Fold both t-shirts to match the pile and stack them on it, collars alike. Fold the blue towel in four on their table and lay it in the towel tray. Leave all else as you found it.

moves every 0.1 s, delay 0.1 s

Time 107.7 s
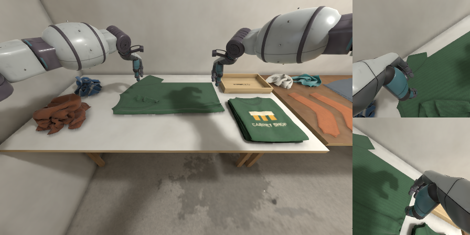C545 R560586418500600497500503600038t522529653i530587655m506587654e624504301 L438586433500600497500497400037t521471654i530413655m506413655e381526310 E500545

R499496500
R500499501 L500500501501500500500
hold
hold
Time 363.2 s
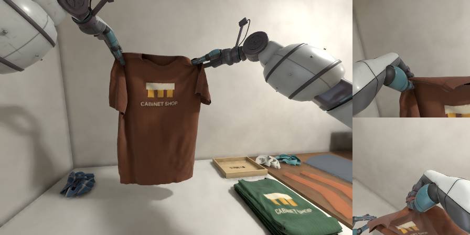C508 R521452401402520504503496600000t520546653i531561654m505559653e625522306 L436452388527574562535552423000t521449654i531434656m506436654e375513285 E492508

B547490499
B556488498
R501504507499500500500 B562487499
B563487499
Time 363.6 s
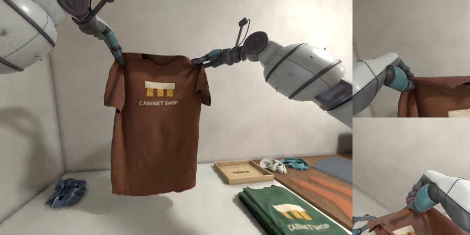C508 R521453401402521504503496600000t520546653i531561654m505559653e625522301 L436453389527574562535552422000t521449654i531434656m506436654e374513280 E492508

R500498498 B560488499
B554489498
B544491499
B532494499
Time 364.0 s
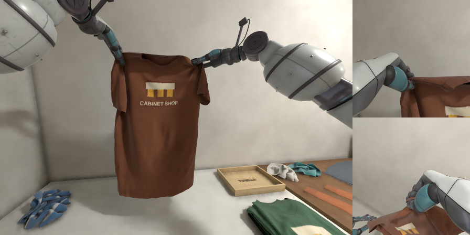C508 R521453401402521504503497600000t520546653i531561654m505559653e625522301 L436453389527574561535552422000t521449654i531434656m506436654e374512280 E492508

B517497500
hold
hold
hold
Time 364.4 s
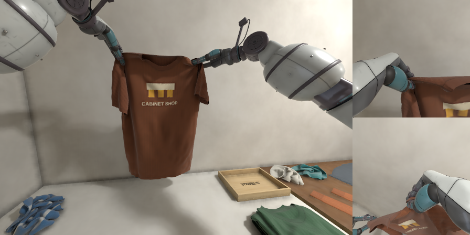C508 R521453401402520504503497600000t520546653i531561654m505559653e625522304 L436452389527574561535552422000t521449654i531434656m506436654e375513283 E492508

hold
hold
hold
hold
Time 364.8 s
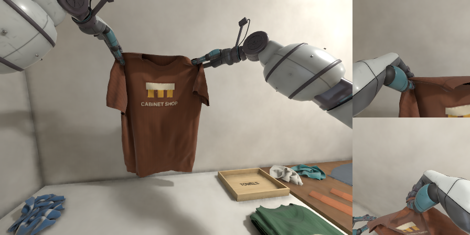C508 R522453401402521504503497600000t520546653i531561654m505559653e625522304 L437453389527574562535552422000t521449654i531434656m506436654e374513283 E492508

hold
hold
hold
hold
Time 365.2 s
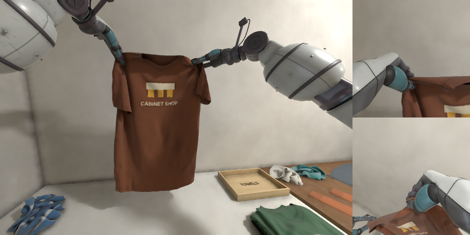C508 R521453401402521504503496600000t520546653i531561654m505559653e625522305 L436452388527574562535552422000t521449654i531434656m506436654e375513284 E492508

hold
hold
R499499500 L500499500
R499499502 L499499502500501501500
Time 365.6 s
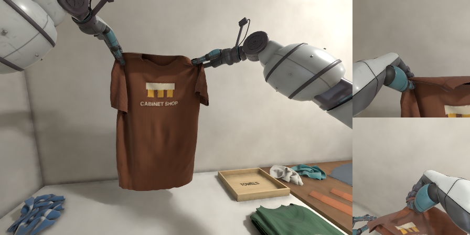C508 R521453401402521504503497600000t520546653i531561654m505559653e625522305 L436452389527574562535552422000t521449654i531434656m506436654e375513283 E492508

R498500505 L497500505500502501500
R497502508500501500500 L496502509500503502500
R494503512500501499500 L495503512500504503500
R493503514501501499500 L494502514500506503500
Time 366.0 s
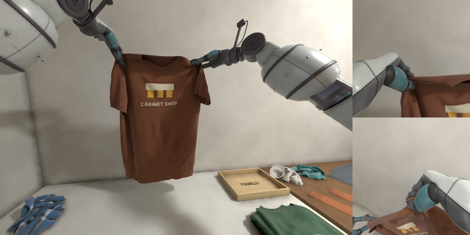C508 R520453404402521505504497600000t520546653i531561654m505559653e622522306 L435453392527575560530553421000t521449654i531434656m506436654e375513284 E492508

R493503516501501499500 L493503515501506503500
R493504517501502499500 L493504517501507504500
R493505517 L493505518501507504500
R494506517500502499500 L493506518500507504500
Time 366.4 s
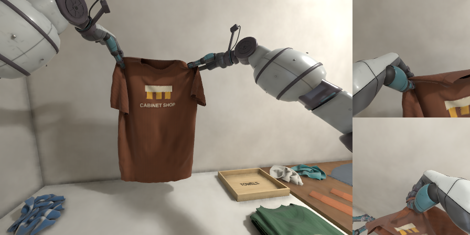C508 R517455411403522506505495600000t520546653i531561654m505559653e618521309 L433455399528576558519555418000t521449654i531434656m506436654e377515286 E492508

R494506518500502499500 L493507518500506504500
R493507517501502499500e491497505 L494506517501507504500
R495507517 L495506517501507504500
R495507517501502499500 L495507517501507504500
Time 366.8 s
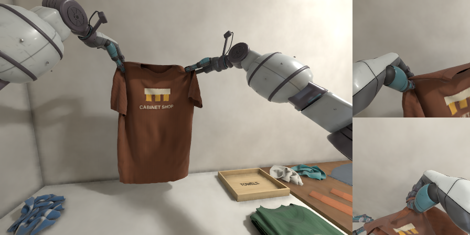C508 R515458419403523508507494600000t520546653i531561654m505559653e613521312 L430458406529578555508555417000t521449654i531434656m506437654e379516288 E492508

R495508518 L496507518501507504500
R496509517500502499500 L495509518501506504500e507500506
R496509517500502499500 L496509518500506504500e508498505
R497509517501502499500 L496509517500506504500
